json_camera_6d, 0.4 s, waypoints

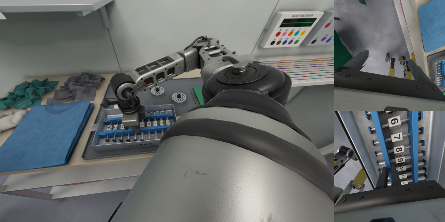R -123 71 487, -1 67 74, -11 -74 67, 11. L -518 195 106, 0 67 74, 50 -64 58, 110. Base. Head -60 48. Camera 465, 0 -67 -74
{"right": {"position": [-0.123, 0.071, 0.487], "rotation": [-0.994, 0.079, -0.079, -0.111, -0.738, 0.665], "gripper": 0.011}, "left": {"position": [-0.518, 0.195, 0.106], "rotation": [-0.867, -0.370, 0.334, 0.499, -0.644, 0.581], "gripper": 0.110}, "base": [0.000, 0.000, 0.000], "head": [-1.047, 0.836]}

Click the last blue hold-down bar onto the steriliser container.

{"right": {"position": [-0.122, 0.078, 0.493], "rotation": [-0.994, 0.079, -0.079, -0.112, -0.738, 0.666], "gripper": 0.000}, "left": {"position": [-0.518, 0.195, 0.106], "rotation": [-0.867, -0.370, 0.334, 0.499, -0.644, 0.581], "gripper": 0.110}, "base": [0.000, 0.000, 0.000], "head": [-1.047, 0.836]}
